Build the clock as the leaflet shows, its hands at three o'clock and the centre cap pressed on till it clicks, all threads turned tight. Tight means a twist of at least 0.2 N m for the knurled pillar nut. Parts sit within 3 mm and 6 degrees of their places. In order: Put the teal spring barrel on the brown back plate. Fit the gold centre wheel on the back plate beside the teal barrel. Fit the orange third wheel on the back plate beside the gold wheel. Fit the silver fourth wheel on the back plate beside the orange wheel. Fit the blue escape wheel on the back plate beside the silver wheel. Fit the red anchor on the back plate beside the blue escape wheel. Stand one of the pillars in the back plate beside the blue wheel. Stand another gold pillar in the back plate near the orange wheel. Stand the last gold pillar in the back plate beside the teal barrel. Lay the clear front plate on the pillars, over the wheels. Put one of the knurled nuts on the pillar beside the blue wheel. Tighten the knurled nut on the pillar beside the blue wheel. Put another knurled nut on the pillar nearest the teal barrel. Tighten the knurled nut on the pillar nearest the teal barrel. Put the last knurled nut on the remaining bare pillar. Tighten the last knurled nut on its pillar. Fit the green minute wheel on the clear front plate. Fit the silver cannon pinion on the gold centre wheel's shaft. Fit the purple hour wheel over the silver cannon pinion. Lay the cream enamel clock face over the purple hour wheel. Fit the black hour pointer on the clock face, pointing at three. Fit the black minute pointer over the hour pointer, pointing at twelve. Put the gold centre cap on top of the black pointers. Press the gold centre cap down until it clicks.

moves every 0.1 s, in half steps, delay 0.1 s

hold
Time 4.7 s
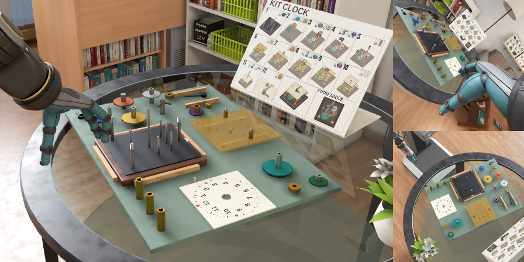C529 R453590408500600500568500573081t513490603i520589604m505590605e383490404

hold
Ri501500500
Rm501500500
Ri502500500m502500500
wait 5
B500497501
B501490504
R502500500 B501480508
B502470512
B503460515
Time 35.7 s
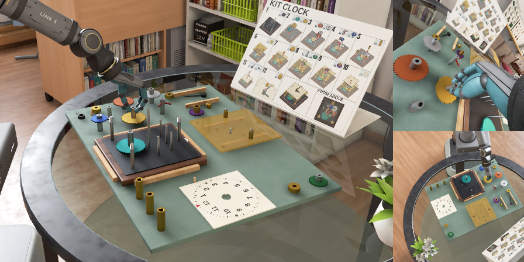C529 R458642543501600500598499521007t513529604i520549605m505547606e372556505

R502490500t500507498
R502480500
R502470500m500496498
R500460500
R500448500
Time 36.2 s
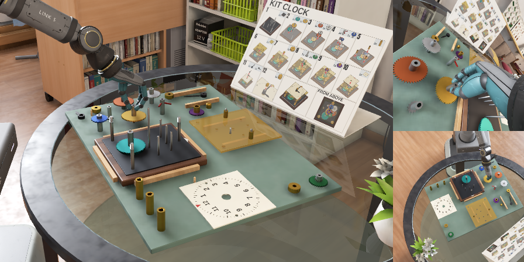C529 R458639543501600500598499521006t513530604i520549606m505547605e370555504

R502442489500504500500t500509497i499495498m500495498
R508436476500506500500t500510497
R518434452500512500500i499494498m500494498
R527434429500518502500
R532434412500522500500m500494497
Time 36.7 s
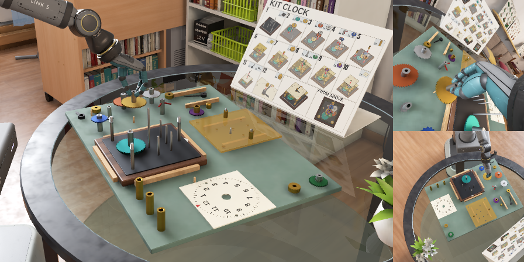C529 R459628540501600500598499518006t513530604i520549605m505547606e366554503

R533434403500524500500i499495498
R534434399498526500500
R534436399498526500500
R534440399500526500500
R534448401500524500500
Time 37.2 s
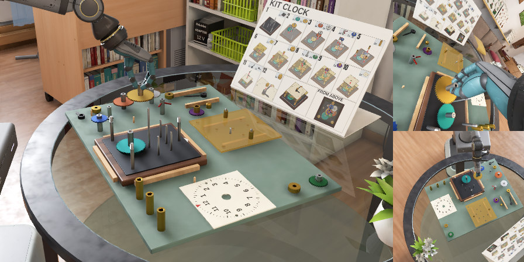C529 R467613518500600500600500499006t513529604i520549605m505547606e365554501

R530464414500522500500
R524488435500516500500
R514502461500510500500
hold
R503502491
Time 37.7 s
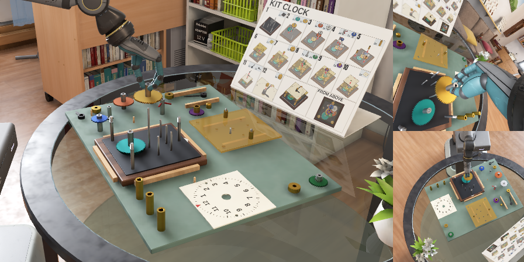C529 R472608504500600500599500486006t513529604i520549605m505547606e367554500

R500500498
hold
hold
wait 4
R502508498
R501518496
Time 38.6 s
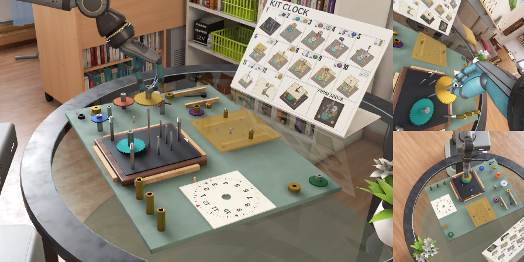C529 R472609503500600500599500486006t513529604i520549605m505547606e368554499

R501526496
R500530498
R498534502t499510496
R499542504
R498552502
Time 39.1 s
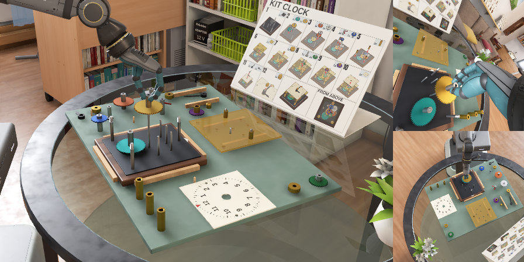C529 R472615503500600500599500486006t512529604i520549605m506547606e368554499

R500560500
R500566500
R500568500
R500568500
R500566500
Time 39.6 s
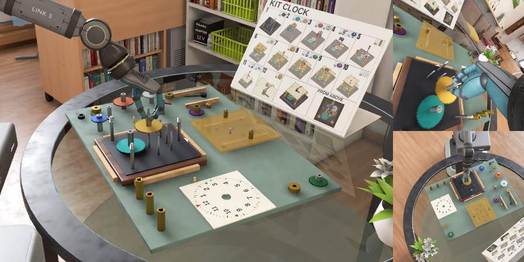C529 R472627503500600500599500486006t512529604i520548605m506547605e371555499

R500556500
R500542500
R500524500
hold
hold
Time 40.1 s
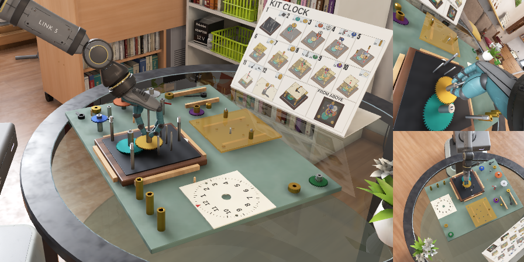C529 R472637503500600500599500486006t511529604i520548605m506547605e375556499

hold
hold
Rt501510497i500496499
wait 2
Rt501505499i499498500m500497499
Rt499500500i499500500m500499500
Rt500499500i499501500m500501500
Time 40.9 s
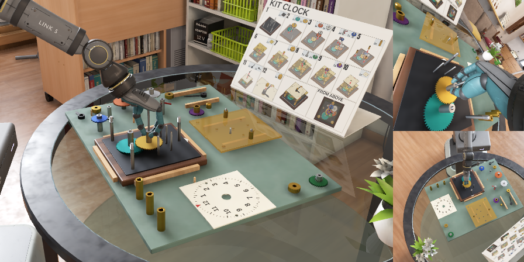C529 R472637503500600500599500486007t512528604i520548605m506547606e375556499

Rt500499500i500502500m500502500
Rt500498500i500503500m500503500
Rt500498500i500503500m500503500
Rt500492500i500509500m500511500
Rt501493500
hold
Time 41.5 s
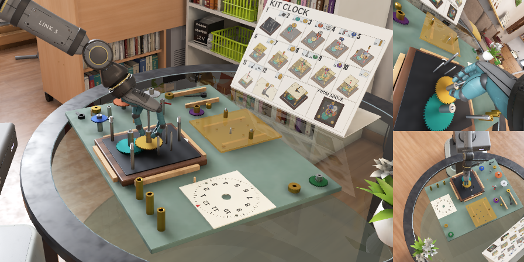C529 R472637503500600500599500486023t512522604i520557605m506557606e375556499

hold
hold
hold
R500488498
R500468498
R502444500
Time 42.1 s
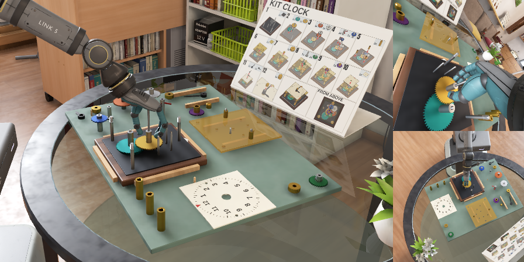C529 R472636503500600500599500486027t512519604i520559605m506560606e374556499

R502428500
R502420500
R500418500
R494426513
R484444539
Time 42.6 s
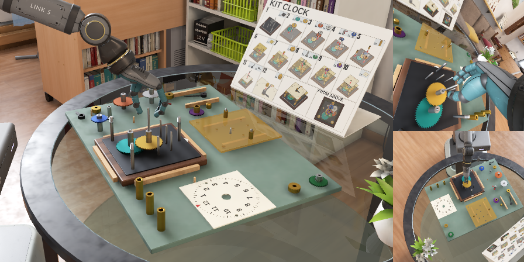C529 R472621503500600500599500486027t512519604i520559605m506560606e370555499

R473470571
R463500597
R458520612
R455530619
R456534623
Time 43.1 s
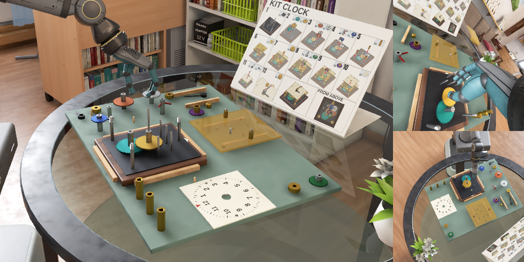C529 R465618520500600500599500486027t512519604i520559605m506560606e365554502

R456534623
R455536621
R453534621
R453534619
R455532617
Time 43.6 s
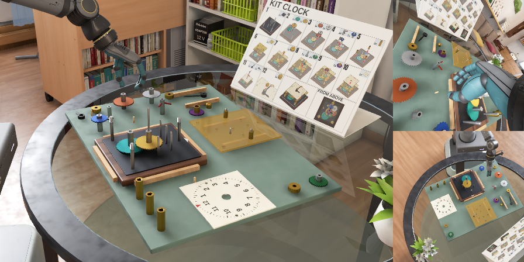C529 R455626546500600499599500485027t512519604i520559605m506560606e366554505

R462534600
R474536573
R485530541
R493518519
hold
